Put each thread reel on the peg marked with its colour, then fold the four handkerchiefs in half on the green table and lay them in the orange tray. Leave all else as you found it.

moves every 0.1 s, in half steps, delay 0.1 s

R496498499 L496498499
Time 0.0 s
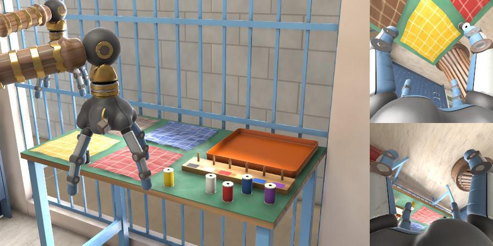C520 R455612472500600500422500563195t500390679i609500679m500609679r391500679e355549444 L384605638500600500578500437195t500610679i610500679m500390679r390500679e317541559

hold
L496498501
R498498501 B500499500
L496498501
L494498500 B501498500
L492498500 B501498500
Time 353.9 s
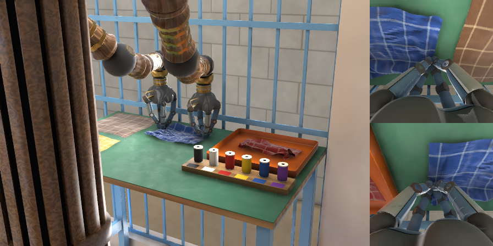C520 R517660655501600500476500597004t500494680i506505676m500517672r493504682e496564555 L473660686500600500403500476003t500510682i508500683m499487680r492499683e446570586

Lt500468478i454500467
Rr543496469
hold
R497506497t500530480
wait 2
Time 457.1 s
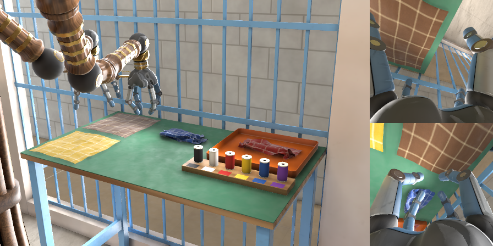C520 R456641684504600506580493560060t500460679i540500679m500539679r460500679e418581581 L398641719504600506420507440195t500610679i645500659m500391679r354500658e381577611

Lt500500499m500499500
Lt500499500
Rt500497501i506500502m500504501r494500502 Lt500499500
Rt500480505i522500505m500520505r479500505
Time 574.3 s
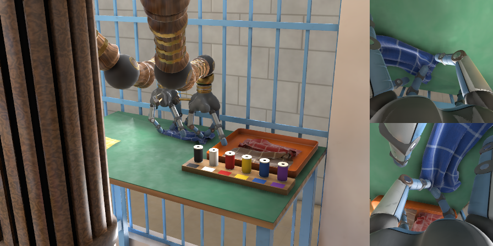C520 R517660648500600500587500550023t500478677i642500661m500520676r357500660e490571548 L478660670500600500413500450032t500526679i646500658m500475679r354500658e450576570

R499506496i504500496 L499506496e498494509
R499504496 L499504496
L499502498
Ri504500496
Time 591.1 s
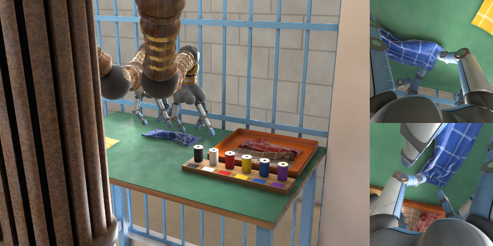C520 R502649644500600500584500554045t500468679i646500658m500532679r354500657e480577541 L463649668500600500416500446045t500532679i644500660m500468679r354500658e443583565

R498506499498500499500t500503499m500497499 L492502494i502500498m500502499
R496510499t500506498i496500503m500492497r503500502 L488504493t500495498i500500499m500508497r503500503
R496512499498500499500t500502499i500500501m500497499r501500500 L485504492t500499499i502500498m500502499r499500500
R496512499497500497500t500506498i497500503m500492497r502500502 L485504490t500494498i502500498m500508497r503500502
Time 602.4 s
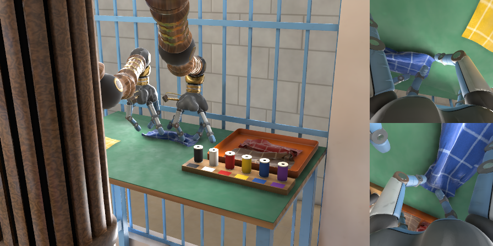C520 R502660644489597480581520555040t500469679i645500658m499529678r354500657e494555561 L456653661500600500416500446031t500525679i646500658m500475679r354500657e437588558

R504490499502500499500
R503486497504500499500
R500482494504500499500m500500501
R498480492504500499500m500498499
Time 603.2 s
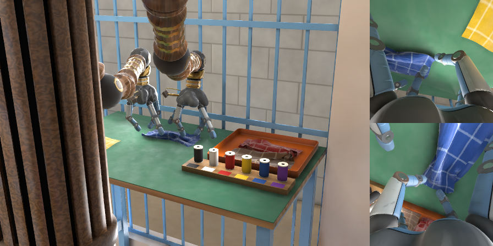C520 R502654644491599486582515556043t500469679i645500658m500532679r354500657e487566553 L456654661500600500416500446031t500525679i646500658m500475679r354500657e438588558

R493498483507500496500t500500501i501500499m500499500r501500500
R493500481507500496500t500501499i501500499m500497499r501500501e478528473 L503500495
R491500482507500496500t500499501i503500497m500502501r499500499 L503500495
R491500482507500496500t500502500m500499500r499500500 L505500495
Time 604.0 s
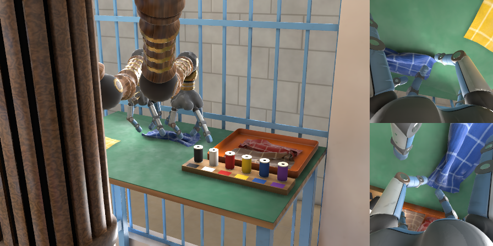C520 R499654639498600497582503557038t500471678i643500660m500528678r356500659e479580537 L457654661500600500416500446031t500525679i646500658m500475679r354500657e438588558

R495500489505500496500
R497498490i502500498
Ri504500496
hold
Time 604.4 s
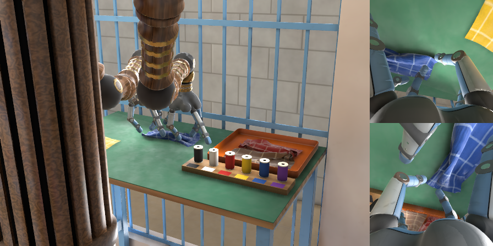C520 R498654637500600500582500557040t500470679i643500660m500530679r354500657e478582534 L457655660500600500416500446031t500525679i646500658m500475679r354500657e437588558

R501500498 L501498498
hold
Ri503500498
Rt500501500m500499500
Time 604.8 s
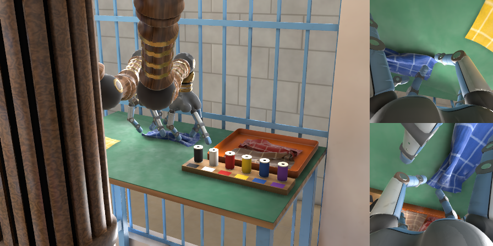C520 R498654637500600500582500557040t500470679i643500660m500530679r354500657e478582534 L457655660500600500416500446031t500525679i646500658m500475679r354500657e438588558

R499500498 L499502498
R499504498t500501500 L499504498
R501508498498502499500t500501500 L501508498
R502510499m500498499 L501510498
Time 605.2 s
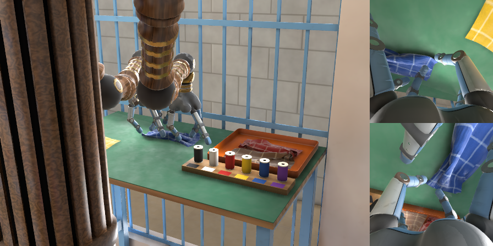C520 R498656637500600499583501556038t500471679i646500658m500529679r354500657e478582535 L457656660500600500416500446031t500525679i646500658m500475679r354500657e437589558

R500508500499502498500t500501500m500499500 L499510498
R500508500498502499500m500498499 L499508498
R500508500498502499500t500504498i498500502m500494497r502500502 L499508498
R502510499498502499500t500501500i501500500m500499500r499500500 L499510498
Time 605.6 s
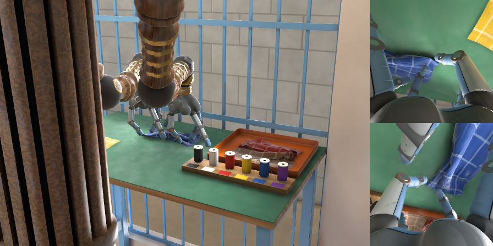C520 R498658637501600497583501555034t500473679i646500658m500526678r354500658e479580537 L457659661500600500416500446031t500525679i646500658m500475679r354500657e437589558

R501512498t500504498i498500502m500495498r502500502 L499510498
R501510498499502498500t500508496i495500504m500489495r505500504 L501508498
R501506498499502496500t500512494i491500507m500483491r509500507 L501506498
R501502498t500498502i504500496m500503503r496500497 Lt500499500
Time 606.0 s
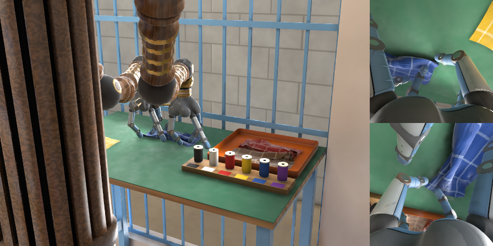C520 R498661638503600495584500554019t500480675i640500663m500518674r360500663e479579538 L457661661500600500416500446031t500525679i646500658m500475679r354500657e436589558

R499500498500500500500t500496502i508500493m500504503r492500493 L499500496t500495498i499500501m500507497r502500502
Rt500492504m500511506 Lt500497500i500500499m500503500r499500500
Rt500497502i507500494m500503502 Lt500496498i499500500m500506497r501500501
Rt500505498i503500498m500492497r498500498 L501498498t500501501i501500499m500498501r500499500
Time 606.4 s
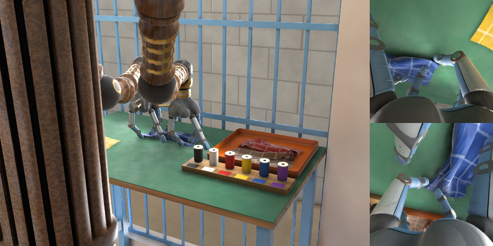C520 R498661638503600495584500554027t500475678i642500661m500522678r359500662e479579538 L457661660500600500416500446023t500521678i642500661m500479678r354500658e436589558

R501498496502500501500t500502501i504500496m500499501r496500496 Lt500498501m500502501r500500499
Rt500503501m500499502 Lt500494497i503500497m500509496r499500499
Rt500501502m500500503 Lt500484491i499500501m500523487r502500502
Rt500504501m500497501r495500495 L502498499t500483490i493500505m500524485r506500505
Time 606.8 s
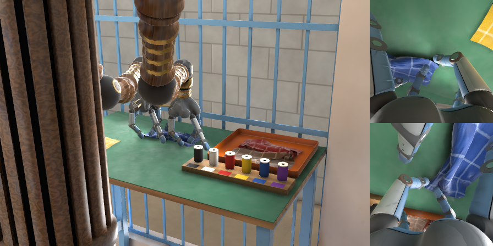C520 R498661638503600496584500554021t500479679i645500658m500519678r359500662e479580537 L457661660500600500416500446012t500517676i642500662m500485675r358500662e436589558

R501498498501502502500t500505500m500497500 Lt500484490i493500506m500523484r508500506
R501500496t500505500m500495500 Li493500505m500519486r508500506
Rt500504498i500500501m500494497r495500496 Li492500505r506500504
R499500496502500499500t500510495i495500505m500485492r498500498 Li492500505m500520486r506500504
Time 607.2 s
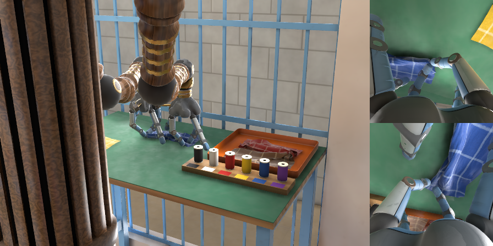C520 R498661638502600496585500553011t500485679i646500657m500515679r359500662e479580537 L458661661500600500416500446000t500511673i633500668m500492672r367500668e436589558

Rt500501500i499500500m499500500r495500495 Li492500505r506500504
Rt500502499i499500501m500497499r497500497 Li492500505r506500503
R501496498t500507496i498500502m500490494r499500499 Lt500486491r504500502
Rt500511493i495500504m500484490r504500503 Lr503500502
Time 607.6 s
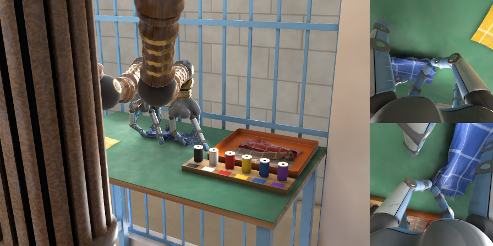C520 R498661637502600497585500553000t500489677i642500661m500509676r360500663e479580537 L457661661500600500416500446000t500511674i623500674m500492672r375500673e436589558

Rt500509495i491500507m500487492r506500505 Lr505500503
Rt500508496i492500506m500488493r506500504 Lr504500502
Rt500512493i493500505m500483489 Lt500485491r501500500
Rt500519487i494500504m500472479r502500501 Lr501500500
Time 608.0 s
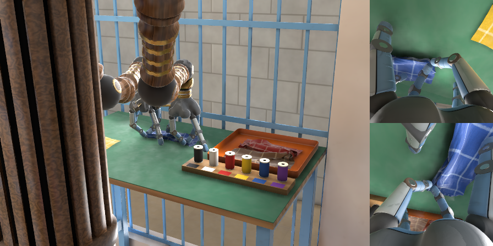C520 R498661637502600497585500553000t500490677i634500668m500509676r368500669e479580537 L458661661500600500416500446000t500511674i621500675m500492672r379500675e436589558

Rt500520486i494500504m500471478r506500504 Lm500521485r502500501
Ri495500503r508500504 L501496498t500485490r503500501
R501496498i495500503r506500504 Lr503500501
Rr504500502 Lr503500501
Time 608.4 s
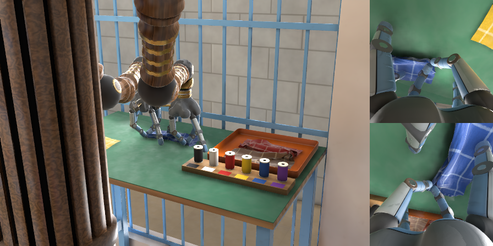C520 R498661637502600497585500553000t500490676i626500672m500509676r376500673e479580537 L458661661500600500416500446000t500511674i621500675m500491672r382500676e437589558

R499494498i496500502r505500502 L499494496r503500501
R499492496501500502500r502500501 L499490496
R499488496i497500501r503500501 L501488498
R501486498i497500501r504500502 L501484498
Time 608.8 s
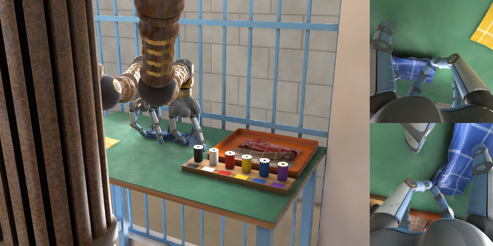C520 R498660637501600497585500553000t500490676i622500674m500509676r379500675e479581536 L457660661500600500416500446000t500511674i621500675m500491672r384500677e437589558

R501482498502498501500i497500501r504500501 L499482498
R501480498i496500502r503500501 L499482498
R499482496i496500502r502500501 L501480498
R499480498 L501480498e512492505
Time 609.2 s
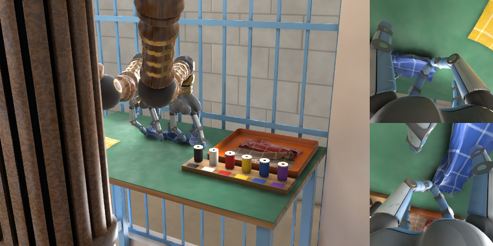C520 R498656637501600498584500554000t500490676i618500676m500509676r384500677e478581535 L458657661500600500416500446000t500511674i621500675m500491673r385500677e437589558

R499482498502500501500 L499480498e511492503
R499482498 L499482496e509494504
R501482496 L501482496
R501486496i499500500 L501486498
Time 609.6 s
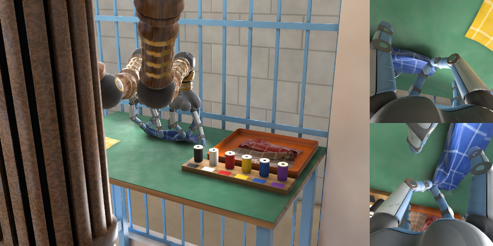C520 R498652638500600499584500554000t500490676i616500677m500509676r384500677e478582535 L457653661500600500416500446000t500511674i621500675m500491673r385500677e439588558

R501490498 L499490498
L499494498
hold
hold
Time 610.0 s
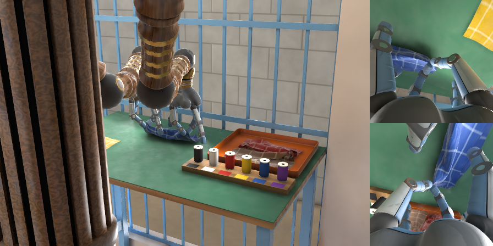C520 R498651637500600499584500554000t500490676i615500677m500509676r384500677e478582535 L458651661500600500416500446000t500511674i621500675m500491673r385500677e439588558

R501494498504500499500 L501494498502500499500
R502488499506500498500 L504488499504500499500
R502482499506500498500 L504482499506502498500
R504478499507500496500 L504478501507502496500
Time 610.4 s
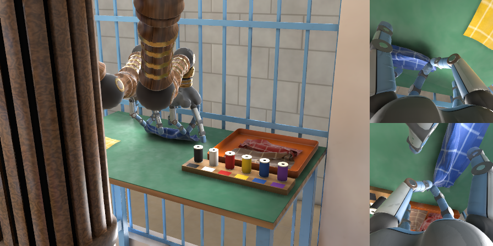C520 R499649638501600503584498554000t500490676i615500677m500509676r384500677e478583533 L458649661501600502415502447000t500511674i621500675m500491673r385500677e438588557

R506474500509500494500 L505472503509500494500
R507470502509502494500 L505468505511500493500
R507468504511502495500 L507468504511500493500
R509468502511500495500 L507468504511500493500
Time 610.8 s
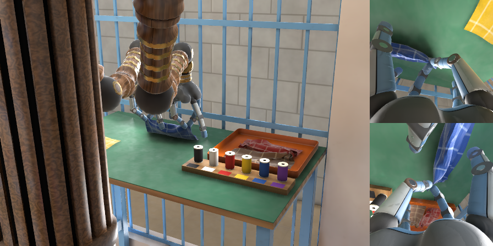C520 R500643639506599510584490553000t500490676i615500677m500509676r384500677e477585530 L460643663506599510415510448000t500511674i621500675m500491673r385500677e437590554

R509468502511500493500 L505468505511500495500
R507468502511500493500 L507468502511500495500
R510470499511502493500 L510468499511500493500
R514470496511502493500 L514470496511500493500e503500487
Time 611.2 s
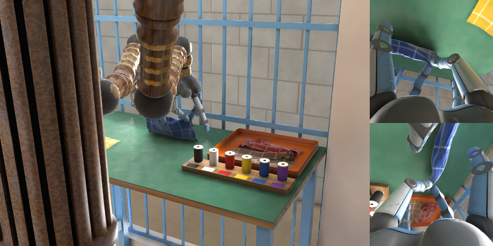C520 R502636640511598518584482551000t500490676i615500677m500509676r384500677e477587526 L461636664511598518416518449000t500511674i621500675m500491672r385500677e436591552

R519470493511500495500 L519472493511500493500
R524472487509500495500 L522472488509500495500
R526474482509500494500 L526472482509500495500
R528474480509500494500 L530474479509500494500
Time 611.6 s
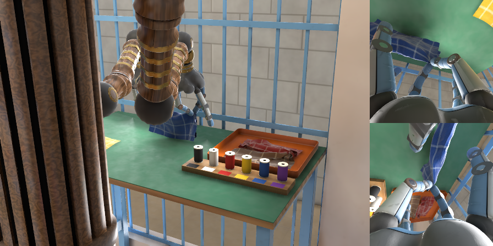C520 R507629639515596525583474550000t500490676i615500677m500509676r384500677e478590522 L466630663515596525417526450000t500511674i621500675m500491672r385500677e435592547

R531476477509500495500 L529476478509500494500
R532474479509500495500 L529474478509500495500
R531476477507500494500 L529474478509502495500
R529476478507500494500 L532476479507502494500
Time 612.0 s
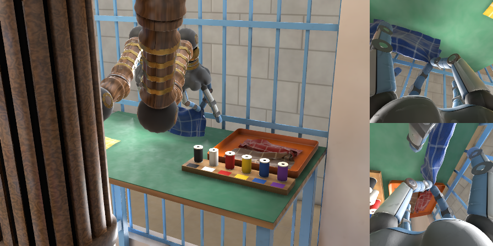C520 R514624634519593531582468548000t500490676i615500677m500509676r384500677e480593516 L473624658519593532418532453000t500511674i621500675m500491672r385500677e432594542

R533480477507500496500 L533478477507500494500e504500482
R536482474507500496500 L538482471505500496500
R541486468 L541486468506500498500
R544490465503500497500 L544490465504500499500
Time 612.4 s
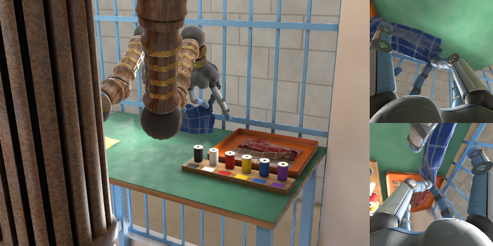C520 R522620629521591536581463546000t500490676i615500677m500509676r384500677e483596510 L482620653521591536419537454000t500511674i621500675m500491672r385500677e431595538

R548494462 L548494462501500498500
R552498461 L551498459
R553500459502502499500 L551498459e513496480
R553500459 L551498459e518494481
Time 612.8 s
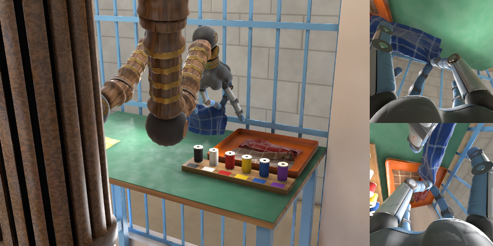C520 R534620620522590537581462545000t500490676i615500677m500509676r384500677e487599504 L493620645522590537420538454000t500511674i621500675m500491672r385500677e432595534

R551498459 L553498459502500499500e514494482
R553498459 L553500459e514494482
R551498459 L551498459e516494483
R551498459 L551498459e517492485
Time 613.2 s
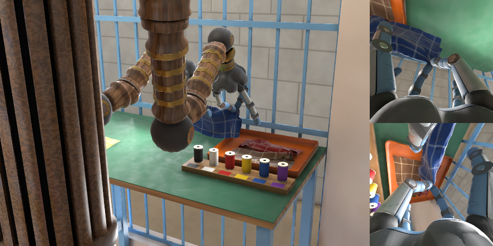C520 R546620612522590537581462545000t500490676i615500677m500509676r384500677e490600500 L505620636522590538420539455000t500511674i621500675m500491672r385500677e434594529

R549500460501500498500 L551498459e516490483
R551498459 L551498459501502498500e518490483
R551498459 L551498457
R551498459 L549498460
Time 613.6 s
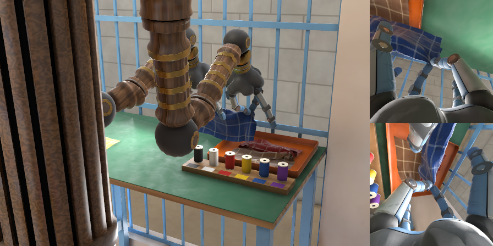C520 R558620603523590538580461545000t500490676i615500677m500509676r384500677e493601495 L517620627523590538420540455000t500511674i621500675m500491672r385500677e437592525

R549498460 L549498460
R549498460502500499500 L549500460
R543500459 L543498461501500498500
R535500461501500498500 L535500461
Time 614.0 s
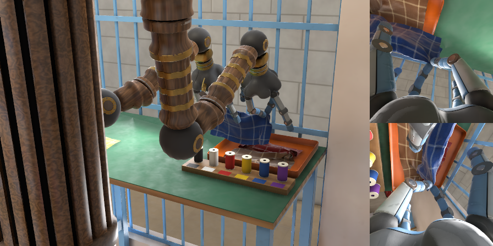C520 R569620594523589539580460545000t500490676i615500677m500509676r384500677e495602492 L529620618523589538420540455000t500511674i621500675m500491672r385500677e441590522

R525500462 L526500460501500498500e507494481
R519502462501502498500 L519502462504500499500
R511504464503502497500 L510502462
R505504465 L503504464501500498500
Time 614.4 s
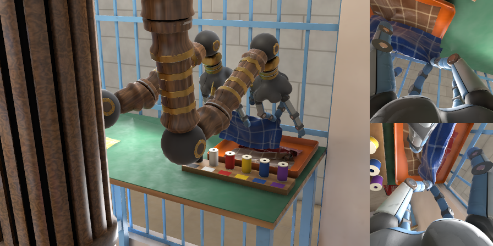C520 R575621586524588540580458544000t500490676i615500677m500509676r384500677e496603485 L534621610524588540420541456000t500511674i621500675m500491672r385500677e440590518

R503502464502500499500 L501504465503500497500
R501502465504500499500 L501506466
R500504469 L502504470501500498500
R499504475501500498500 L501502475501500498500
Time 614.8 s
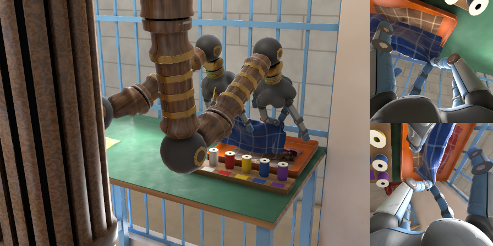C520 R575622578525587542579457543000t500490676i615500677m500509676r384500677e496604477 L535622602525587542421544457000t500511674i621500675m500491672r385500677e435593516

R499500482 L497500482
R498500486 L498500486
hold
hold
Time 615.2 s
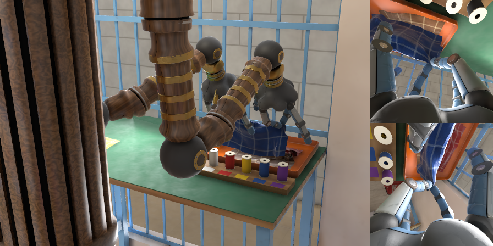C520 R576622575526587542579456543000t500490676i615500677m500509676r384500677e496604473 L535622599526587543421544457000t500511674i621500675m500491672r385500677e434593516

hold
R498498499
R498498499502500499500
R496498499 L494498500
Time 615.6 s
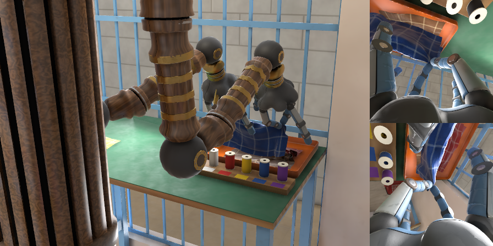C520 R576622575526587543579456542000t500490676i615500677m500509676r384500677e496604473 L535622599526587542421544457000t500511674i621500675m500491672r385500677e434593516

hold
L496498501
hold
hold
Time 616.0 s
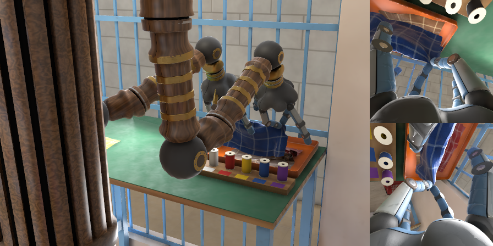C520 R576622575526587543579456542000t500490676i615500677m500509676r384500677e496604472 L535622600526587542421544457000t500511674i621500675m500491672r385500677e433593516

L498498499502500499500
hold
hold
hold
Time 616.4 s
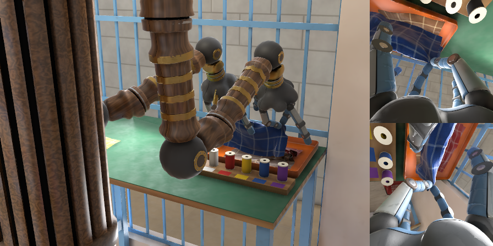C520 R576622575526587543579456542000t500490676i615500677m500509676r384500677e496604472 L535622599526587543421544458000t500511674i621500675m500491672r385500677e433594516

hold
R496500499 L496502499
R495502497 L495504497
R494502493 L494504493
R494504491 L492506492
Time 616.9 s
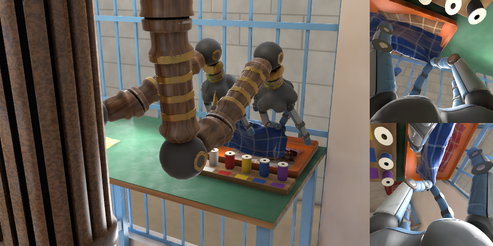C520 R575623575526587543579456542000t500490676i615500677m500509676r384500677e496604471 L535623599526587543421544458000t500511674i621500675m500491672r385500677e432594516

R491508490502498499500 L491510490
R491510490 L491514490501500498500
R493510489 L491514490
R494512493 L492514494500500500500
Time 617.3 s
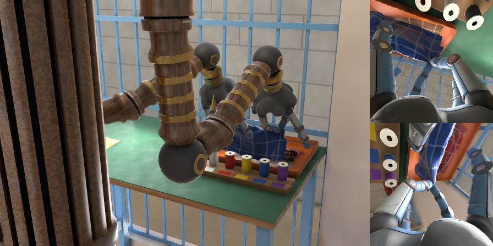C520 R574625572526586544579455543000t500490676i615500677m500509676r384500677e496605467 L533626597526586544421545458000t500511674i621500675m500491672r385500677e428596517

R497512497 L496514499
R498514501 L498516501498500501500
R501516504498500501500 L501516502e511496495
R502516506496500501500 L502516506498500501500
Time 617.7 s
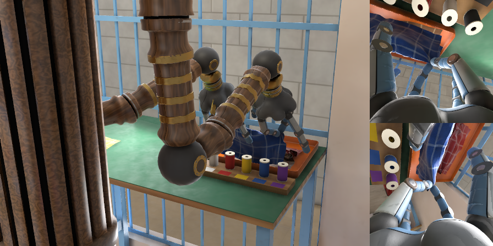C520 R574629573525587543579456543000t500490676i615500677m500509676r384500677e496605466 L533630597526587543421545457000t500511674i621500675m500491672r385500677e428596517

R502514506 L502516506497500503500
R502516506496502501500 L502516508497500503500
R502516508 L502516508496500501500
R503516510497500503500 L503516510496500501500
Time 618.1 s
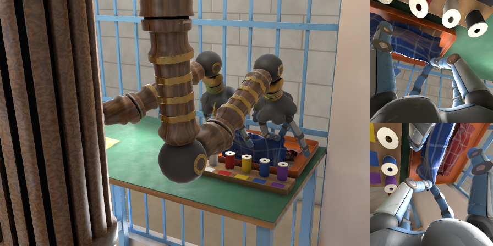C520 R575633574525588541580458543000t500490676i615500677m500509676r384500677e496605469 L534634599524588541420542456000t500511674i621500675m500491672r385500677e430595517

R505516511495500504500 L505514511496500501500
R506514513495500504500 L505516511495500504500
R506516513495500504500 L506518513495500504500
R508516514494500502500 L506516515495500504500
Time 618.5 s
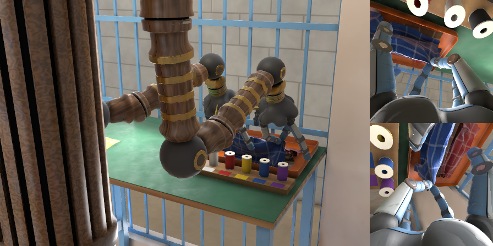C520 R577637577522590537581462545000t500490676i615500677m500509676r384500677e496604475 L536638602522590537420538455000t500511674i621500675m500491672r385500677e435593518

R508516514494500502500 L506516515495500504500
R506516515493500504500 L506516515495500504500
R506516515493500504500 L508516514492500502500
R507516517495500504500 L507518517492500502500
